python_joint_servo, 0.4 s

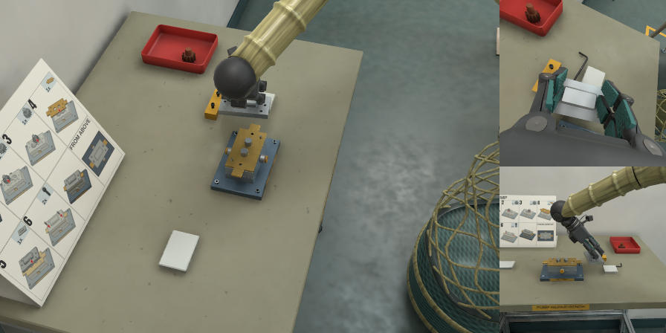R joints 125 -3 33 70 126 94 145, 847 -77 96, -14 -64 -76, -98 22 0, 62. Torso joints 504. Camera 931 1039 1132, -6 -65 -76, -100 8 0
arm.servo_j([2.174, -0.049, 0.570, 1.220, 2.199, 1.647, 2.525])
arm.gripper.move(0.062)
torso.move(0.504)

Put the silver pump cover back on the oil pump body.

arm.servo_j([2.284, -0.015, 0.698, 1.383, 2.060, 1.457, 2.255])
arm.gripper.move(0.052)
